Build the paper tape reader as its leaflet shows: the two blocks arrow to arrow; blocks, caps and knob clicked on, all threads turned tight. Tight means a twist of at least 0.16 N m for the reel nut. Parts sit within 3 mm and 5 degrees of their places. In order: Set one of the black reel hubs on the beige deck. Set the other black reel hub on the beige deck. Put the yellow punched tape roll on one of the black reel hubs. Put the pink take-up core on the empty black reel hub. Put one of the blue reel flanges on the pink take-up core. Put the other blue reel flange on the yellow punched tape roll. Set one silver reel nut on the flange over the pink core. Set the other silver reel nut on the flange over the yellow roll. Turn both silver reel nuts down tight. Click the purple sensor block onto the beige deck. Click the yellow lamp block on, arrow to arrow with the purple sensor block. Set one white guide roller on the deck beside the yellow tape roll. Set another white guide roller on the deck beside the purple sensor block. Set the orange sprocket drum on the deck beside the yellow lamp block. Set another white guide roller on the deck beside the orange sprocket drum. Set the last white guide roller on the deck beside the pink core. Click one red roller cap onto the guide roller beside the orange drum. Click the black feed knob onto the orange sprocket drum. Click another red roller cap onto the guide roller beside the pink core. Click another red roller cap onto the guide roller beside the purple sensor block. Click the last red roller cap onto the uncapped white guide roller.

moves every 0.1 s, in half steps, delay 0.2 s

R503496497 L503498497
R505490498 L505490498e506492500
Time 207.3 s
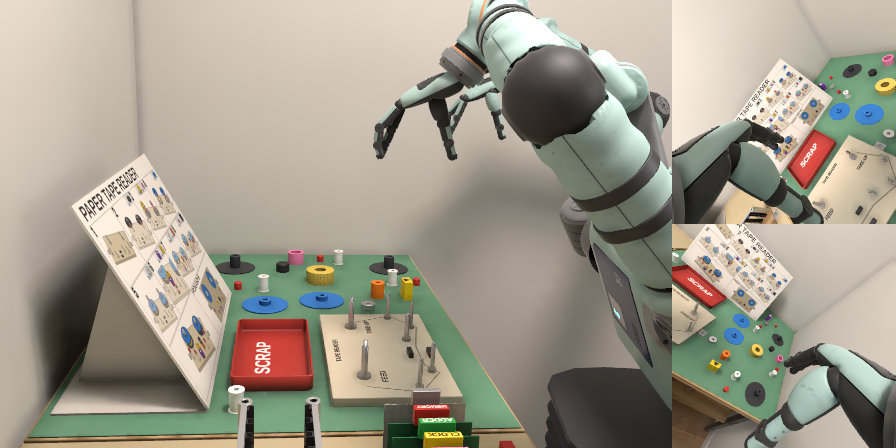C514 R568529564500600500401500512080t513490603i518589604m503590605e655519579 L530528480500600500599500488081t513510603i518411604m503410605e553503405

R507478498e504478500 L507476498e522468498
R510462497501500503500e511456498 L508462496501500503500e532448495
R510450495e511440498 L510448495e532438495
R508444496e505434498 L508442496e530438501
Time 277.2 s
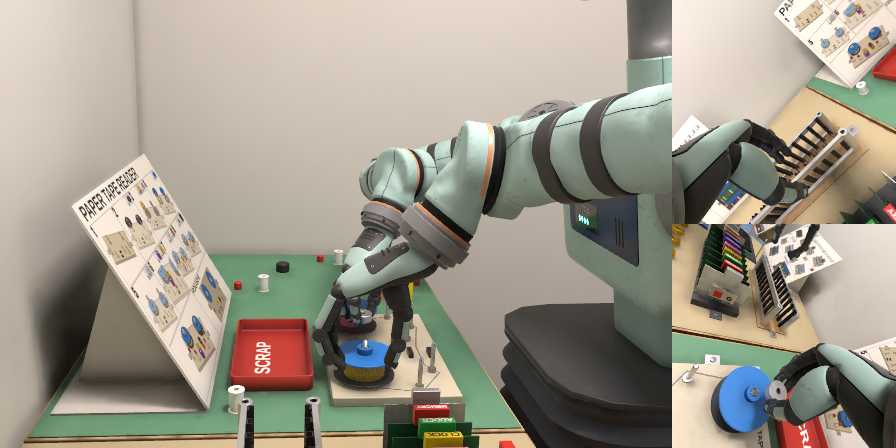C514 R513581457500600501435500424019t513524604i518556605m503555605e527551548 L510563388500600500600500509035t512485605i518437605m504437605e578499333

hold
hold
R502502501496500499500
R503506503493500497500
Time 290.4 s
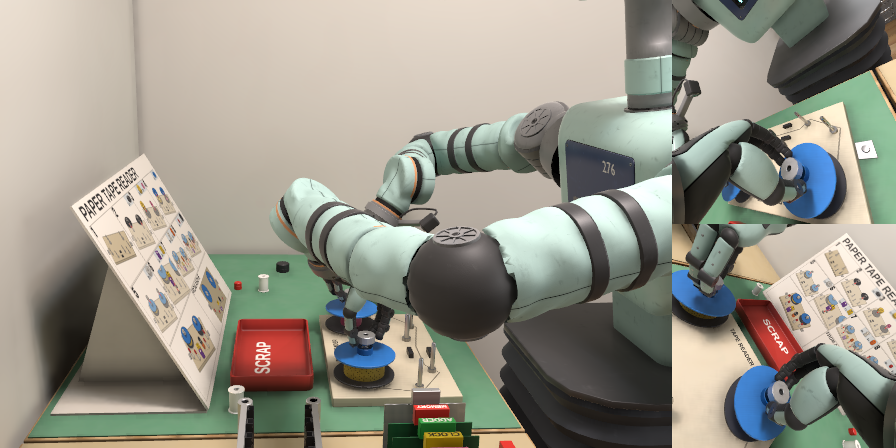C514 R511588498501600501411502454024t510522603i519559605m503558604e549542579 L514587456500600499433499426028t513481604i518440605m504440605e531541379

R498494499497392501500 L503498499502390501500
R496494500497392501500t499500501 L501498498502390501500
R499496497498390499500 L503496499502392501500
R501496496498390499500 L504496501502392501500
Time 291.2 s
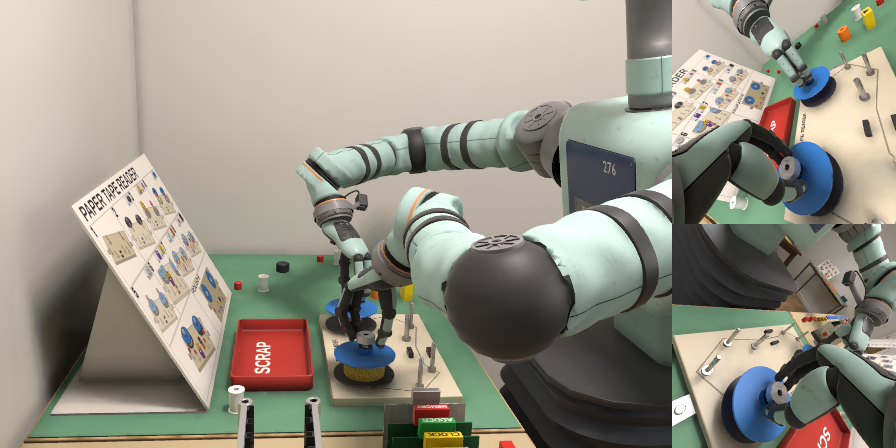C514 R510587498499600500554500416025t510521604i519559605m503558604e542539574 L515587455501600499580499440029t513481604i518440605m504440605e536539365

R501496496502482501500t505534486i499479493m500490496 L502496501499482502500t500499500i500499500m500501500
R503496497503566499500t506542476i499474488m500486494 L503498499498566499500t501491498i499506499m500502499
R506494496503602499500t505538478m500490495 L506496496498602499500t503474490i499516495m500507497
R506494496500608500500t505537480i498475489m501490496 L504496495500610500500t505461479i499526489m500513494
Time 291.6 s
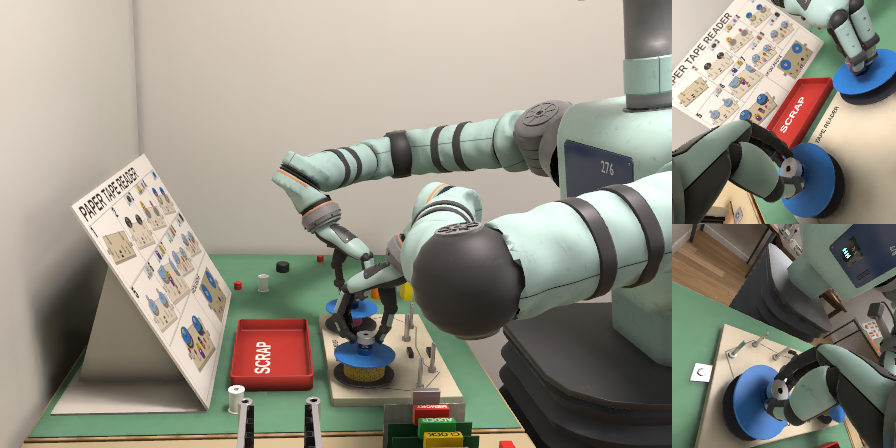C514 R510587498499600499579500439017t513525604i519556605m503554604e534540565 L514587456501600500596499471023t513478604i518442605m504443605e531539376

R504494495499608502500t504533483i500479491m501492497 L501498496502610501500t504462477i499527487m500515493
R504494495500610500500t503528488i500483494m501494499 L500496496502610501500t503464480m501517494
R502496494500610500500t502521492i500488496m501496499 L497494497502608501500t501468483i500524490m502516494e496492505
R503496497499610502500t503515496i499492498m501498500 L494494498503608499500t499472486i499520492m502515495
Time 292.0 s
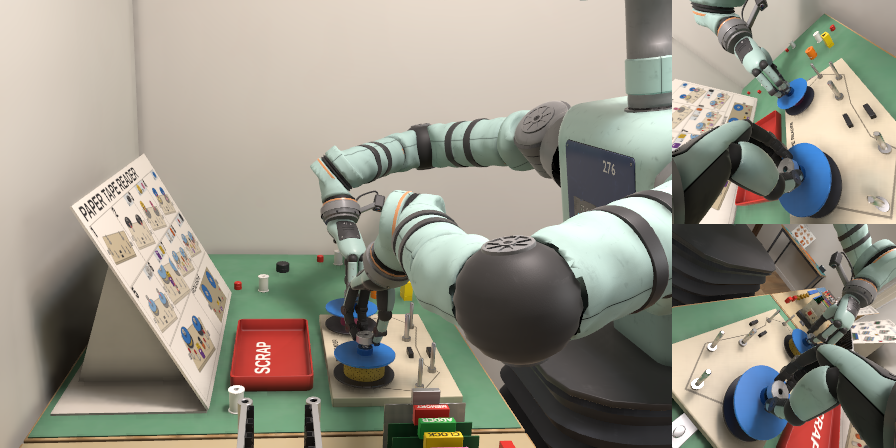C514 R510587498499600501510501400017t512525604i518555605m503554604e546538578 L515587456500600498543499410014t517471603i517445604m502444604e537538363

R504496495499608502500t503511497i500494499m501499500e515506510 L496496499501610498500t497476489i498515495m502510496
R502498494498608499500t502507498i499496499 L498496499501610498500t497484494i498509497m501507497
R501498496497610501500t502503499i500499499m500499499 L499496502501610498500t499494498i500504499m501502499
R501494498499596504500t501500500i500501500m500499500 L501494503503594499500t501500500i501501500m499500500
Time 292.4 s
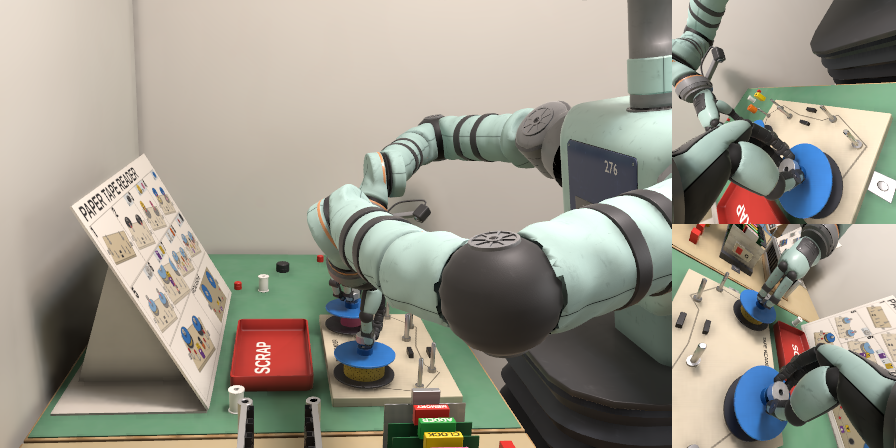C514 R511587498501600502434502425019t510524604i518555605m504556605e553534583 L515587455500600499463499407015t517473603i519446604m503444605e535538367

R501494498499520502500t501499500i500501500m499500500 L501494503503518499500t501500500i501499500m500499500
R503496497500436500500t501499500i500502500m500502500 L502496501500436500500t499500499i501499499m500498500
R505496498500398500500t501499500i500503500m500503500 L504496500500398500500t499501499i501498499m500497500
R503496499499392502500t500497499i500504500m500504499 L504496500500392500500t499502499i500497499m500496500
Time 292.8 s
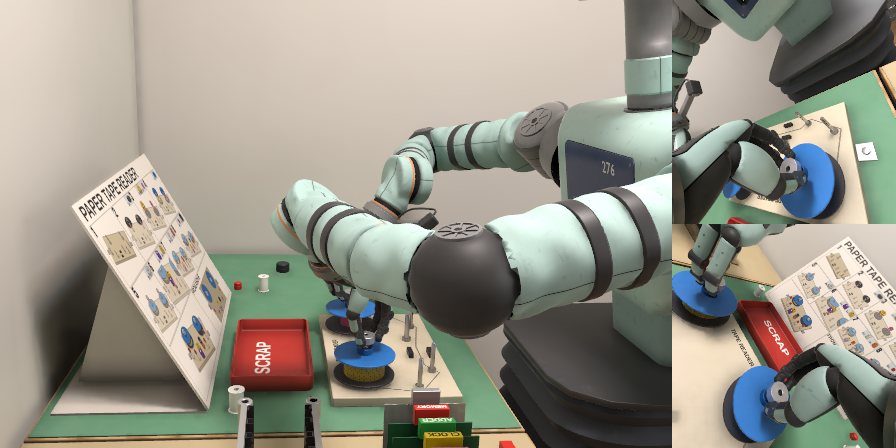C514 R510588498501600501412502453022t511522604i518557605m503556605e549540579 L514587455500600500434500425019t518476604i521445605m502443605e531539378

R498496499497392501500 L500496500502392501500i500497500
R498496499497392501500t500497500i500501500m500502500 L500498500502392501500t500503500i500499500m500499500
R500496500498390499500i500499500m500500501 L503498499500392500500t498503501i498499501
R501494498498390499500t501499501i499499500 L503498499500392500500t497503501m501501500
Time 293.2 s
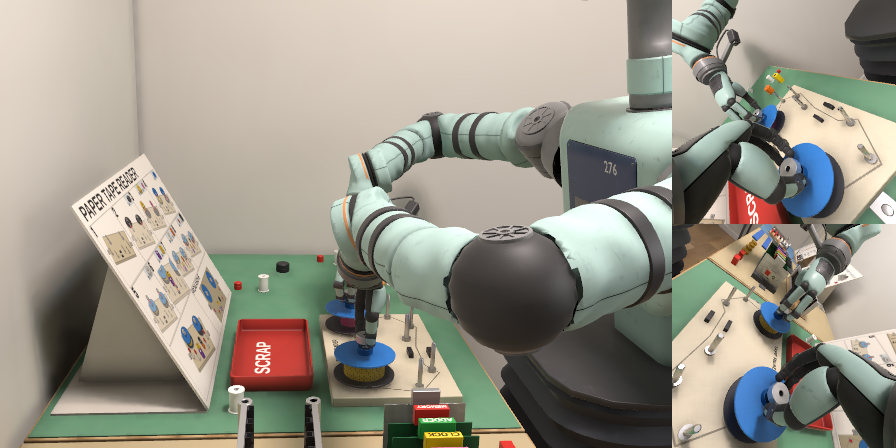C514 R510587498500600501474501403028t511519604i518561605m503560604e552532582 L515587455500600499510499400024t517478603i521442604m503439605e536536364

R501494496500390500500 L500496500502390501500i498499501
R503496499500390500500t501502500i499499500m500498500 L500494500501390503500t497499501i498497501m501502500
R503498499500390500500t501505500i500497500m500495500 L500496500501390503500t498496500m500505500
R503498499502406501500 L500496500499406502500t499496500
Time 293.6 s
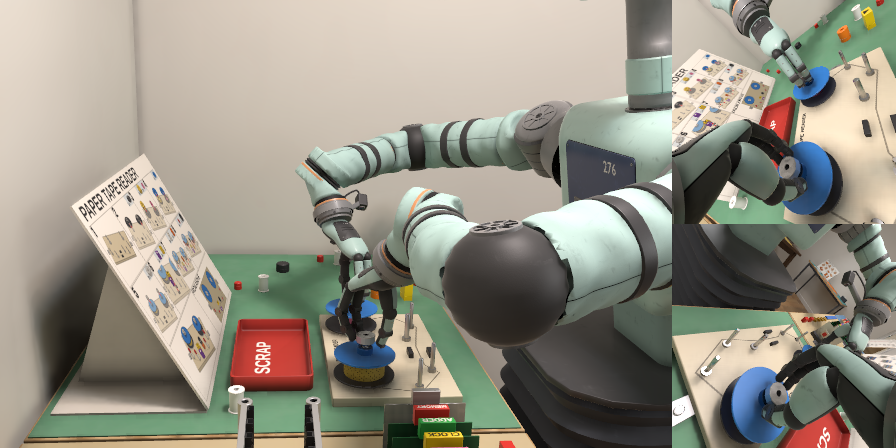C514 R510587498500600499554500416029t512518604i518560605m503560605e542538574 L515587455501600500580499440028t514481604i519441605m503440605e535536365

R503496499504484501500t501500500i500496500 L500496500499484502500t500490497i499508498m500503499
R503496499504566501500t500505499i500499500m500499499 L503496499497564501500t502476491i499519495m500507497
R504496500502600501500t501519494i500490497m500496498 L503496497497600501500t505463481i499528489m501512495
R503498499500608500500t503533486i499482493m501491496 L503498497500610500500t505462478i499528488m501514494
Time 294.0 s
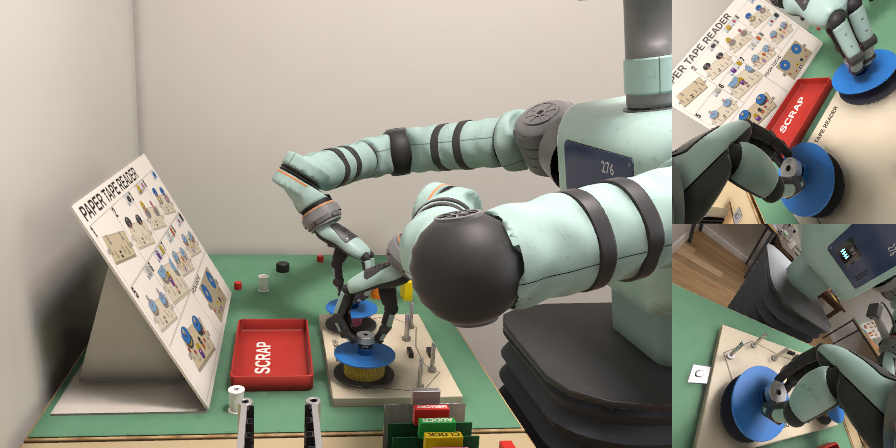C514 R510587498500600499579500439023t513520605i518557605m503555605e533539565 L515587456501600500596499471021t513476604i518442605m503444605e531536376

R503498499500610500500t507541477i499475488m501487494 L501498496500612500500t505462478i499528487m501516493
R504496500500610500500t508539479i499477490m501490496 L501496498500610500500t504464479i498527488
R505496498499608502500t508537481m500489496 L501496498503608499500t504468483i498523490m501514494
R505498498502608501500t508533485i499480492m500490496 L500496500503608499500t503473487i499519493m501510496
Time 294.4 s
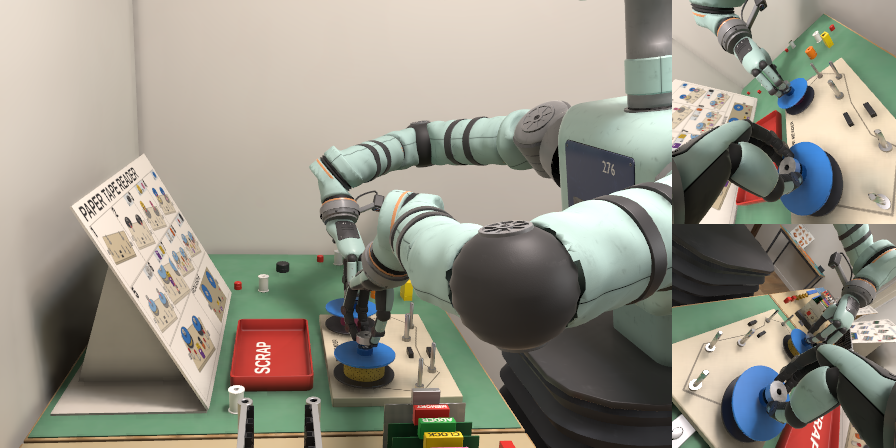C514 R510587498500600501509501400016t509524603i518554604m504552604e546536578 L515587455500600498543498410016t513473603i518445605m503444605e537535363

R505498498500608500500t508527489i500483494m500492497 L500496500502608501500t502480492i498513496m501507498
R505498498499610502500t506518494i501489497m501495498 L502496501502610501500t501487496i498507498m501504499
R506498496499610502500t502506498i500496499m501498499 L504496501500610500500t500495499i499503499m500502499
R503496497499596504500t500499500i499500500m501500500 L504496501500596500500t500499500i501500500m500500499
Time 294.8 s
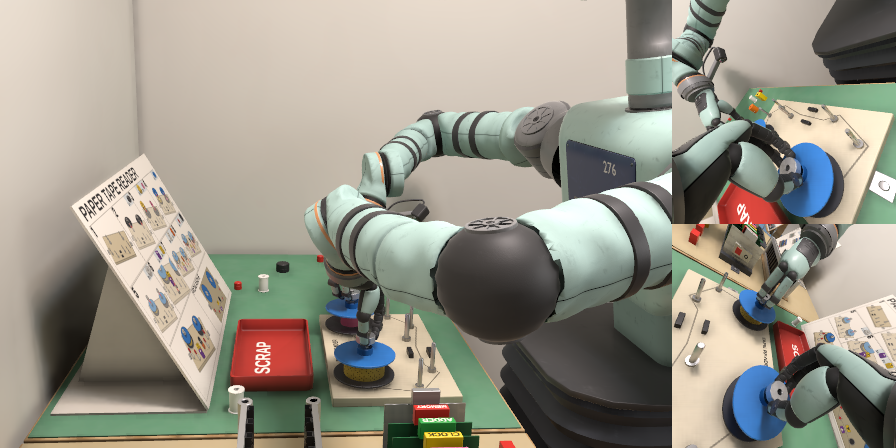C514 R510587498501600502433502425017t510524604i517555604m503553604e553532583 L515587455500600500463500407017t513474604i520445605m503444605e534535367

R503496497499518502500t500499500i499501500m500501500 L504496501499518502500t500500499i501499500m500499500
R504498495500436500500t500499500i499502500m500501500 L504496500497436501500t499500499i501498500m500497500
R506498496500398500500t500499500i499502500m500502500 L505498498497400501500t499500499i500497500m500496500
R504496500499392502500t500497500i499503500m500503500 L503498497499392502500t500501499i500496500m500496500
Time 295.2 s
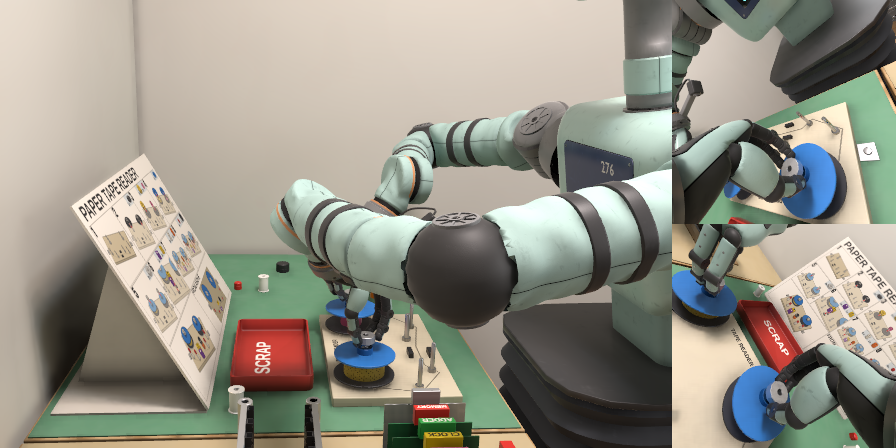C514 R510587498501600501412501453021t509522604i517557605m503555605e549537580 L514587456500600500434500425021t514478604i521445605m503444604e530537378

R500494500497392501500 L501498498501390503500i500498500m500499500
R496494499497392501500i500501500m500501499 L501498498502392501500t500501500i500501500
R499496497497392501500t501498500i501498500 L503498499502396501500t500502501i499500500
R503496499500394500500t502499500i501499500m500501500 L504496501502396501500t500502501i498499500m500500501
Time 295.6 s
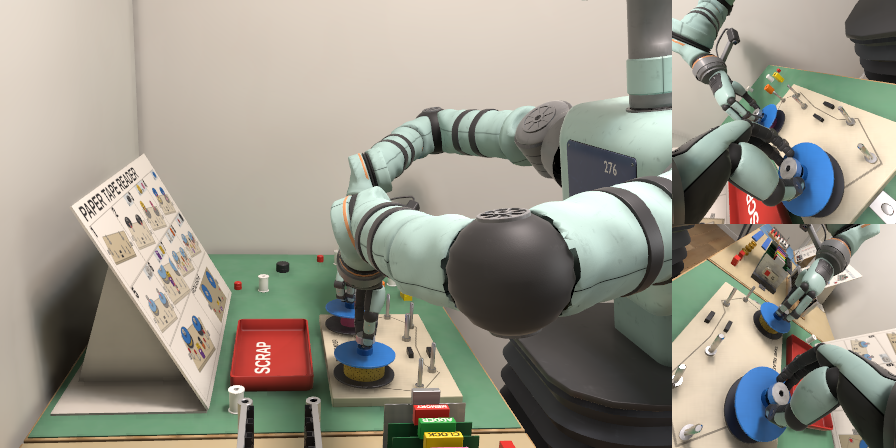C514 R510587498500600501474501404026t509520604i516560605m503558605e552530583 L515587455500600499510499401026t513479603i521441605m503441604e535533364

R503496499500394500500t503499501i501500500 L502496501502394501500
R503496497500390500500t503501501i501499500m500500501 L500496500502390501500t500499501i498501501m501501501
R503498497502390501500t502504501i501496501m500497501 L500496500499390502500t500496500i498504500m501504500
R503498499502400501500t501505500i501496500 L500496500499402502500t500495500
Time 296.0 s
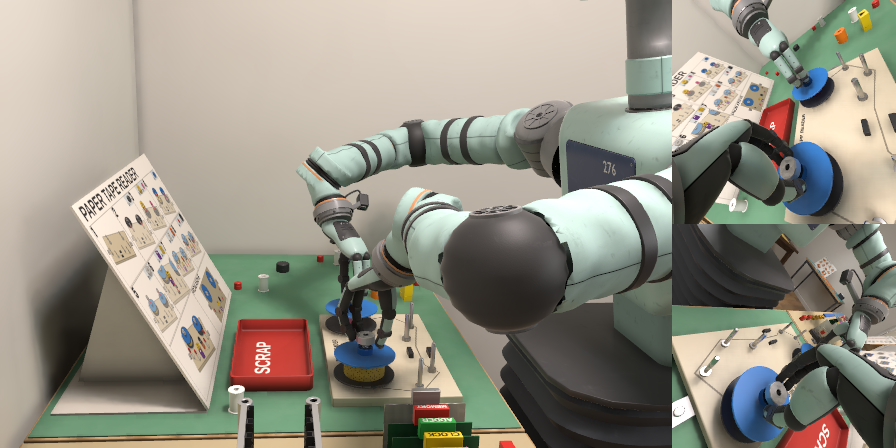C514 R510587498500600499552499415028t511518604i517559605m503559604e542536575 L515587455501600500579499438028t513481604i519441605m503441605e535533365

R503496499502472501500t501505499i500499500m501499500 L503496499499474502500t500491498i499505499m500503499
R504496500502560501500t502517495i499492497m501496498 L505496498497558501500t502478492i499514495m500507497
R507496498502600501500t503527489i499483493m501493496 L505496498499600502500t504466483i499523490m500511495
R504496500502606501500t506535482i499477490m500489495 L503496497500610500500t504467483i499524490m500512495
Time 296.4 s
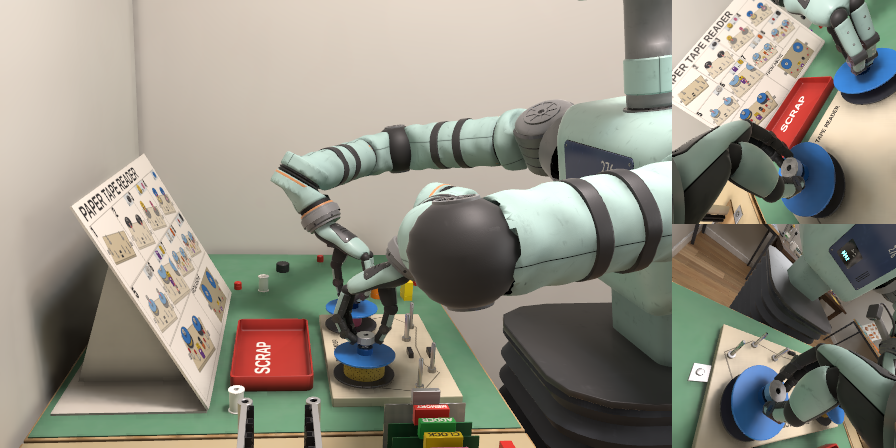C514 R510587497500600499580499441022t512522604i518557605m503557605e533537565 L515587456501600500596499473021t513477604i518443605m504444605e530533376

R505496498500606500500t507537481i499477490 L503496497500608500500t503467483i500525489m501513495
R505496498500606500500t508537481i499475489m500491497 L501496496500606500500t502469485i502525490
R505496498500604500500t508534483i499477490 L501496496501604498500t500472487i503523492m502511496
R508496496500604500500t510529487i494482493m501494498 L501496498503602499500t499475489i500519493m501509496
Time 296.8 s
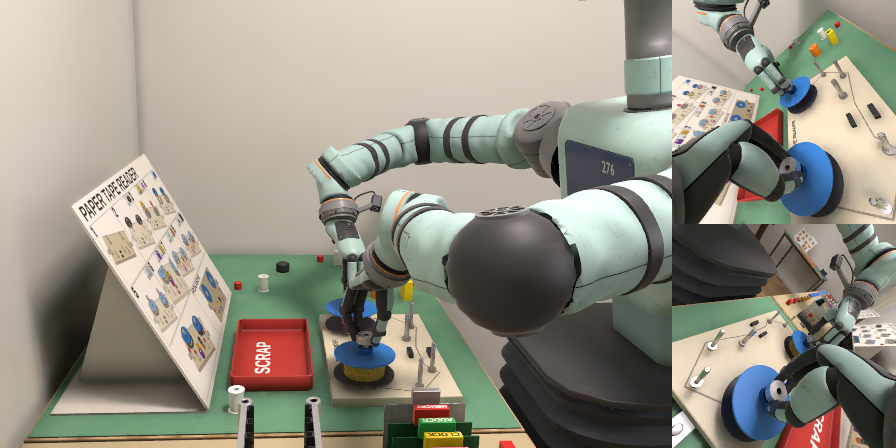C514 R510587498500600500512501401015t509525603i521554604m503552603e545535578 L515587455500600498546498411017t515473603i515443605m502445605e536532363

R508496496502604501500t512521492i495487495m500497499 L503496499502604501500t500482494i498513496m500507498
R508496495500602500500t512514496i496490497m500499500 L502496501502604501500t499489497i501509498m500505499
R506496496499606502500t505507499i499495499 L502496501500606500500t500494498i499504499m501502499
R504496495499608502500t498501500i501499500m500499500 L503496499500608500500t501499500i498499500m501500500
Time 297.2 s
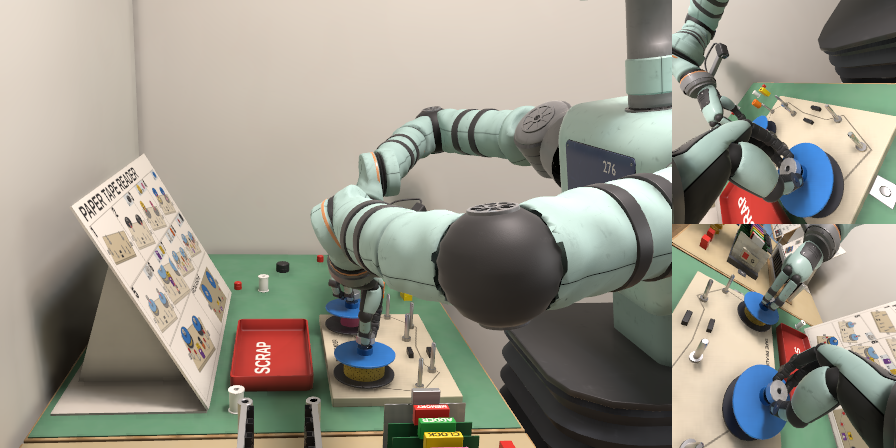C514 R510587498501600502438502421016t507526603i520555605m503553604e552530583 L515587455500600499470499405018t513475604i518445605m503445605e534533366

R502494494499580504500t497501499i502499499m500500499 L504496500500580500500t501499500i498498500m500498500
R502494494500536506500t498500499i501500499m500501499 L504496500500536500500t500500499i499498500m500498500
Rt500500499i501502500m500501499 L503496499t499500499i500497500m500497500
Rt501499499i501504500m500503500 Lt499501499i500496500m500496500
